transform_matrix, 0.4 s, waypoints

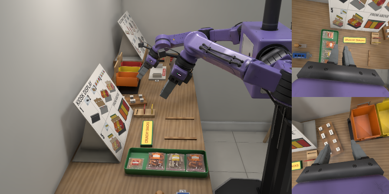R 624 -221 150, 59 1 -81, 2 -100 0, 65. L 470 288 273, 50 -5 -87, -9 -100 0, 18. Base. Camera 430 1259 725, 10 -90 -43, -99 -10 -3
right matrix: 0.810 0.023 0.586 0.624 0.018 -1.000 0.014 -0.221 0.586 -0.001 -0.810 0.150; gripper: 0.065
left matrix: 0.863 -0.089 0.497 0.470 -0.076 -0.996 -0.046 0.288 0.499 0.002 -0.866 0.273; gripper: 0.018
base: 0.000 0.000 0.000

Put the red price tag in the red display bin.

right matrix: 0.836 0.016 0.548 0.591 0.012 -1.000 0.011 -0.039 0.548 -0.002 -0.836 0.118
left matrix: 0.863 -0.089 0.498 0.470 -0.076 -0.996 -0.046 0.288 0.500 0.002 -0.866 0.274
